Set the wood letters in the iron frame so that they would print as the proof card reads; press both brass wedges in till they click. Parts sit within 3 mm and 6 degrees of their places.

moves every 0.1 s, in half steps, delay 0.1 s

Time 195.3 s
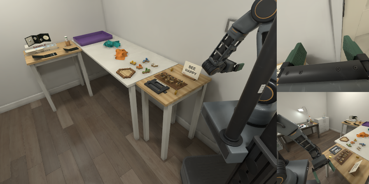C537 R636612460588514546546503411094e616530406

hold
B500500502
B500500507
B500500514
B500500521
B500500528
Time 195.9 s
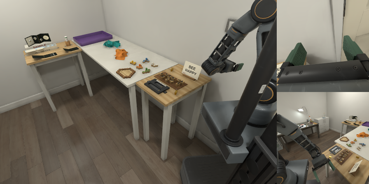C537 R634612460587514548548503412094e615530405

B500500535
B500500541
R498500499 B500500547
B500500553
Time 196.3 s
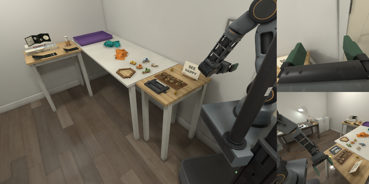C537 R625612460581514557557503418094e611530403

B500500558
B500500563
B500500567
B500500572
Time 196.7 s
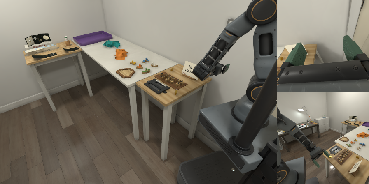C537 R609612457570514570570503429094e605530399

B500500576
B500500580
B500500583
B500500585
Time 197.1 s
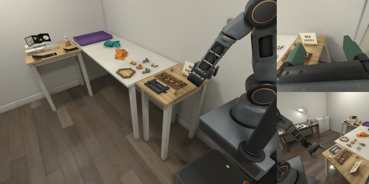C537 R590612450553514584584503446094e599530392

B500500586
B500500588
B500500589
B500500589
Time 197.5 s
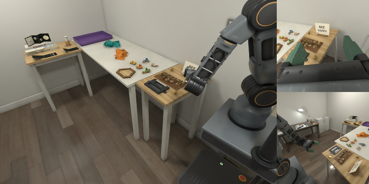C537 R572612437530514594595503469094e595530383

B500500588
B500500587
B500500586
B500500583
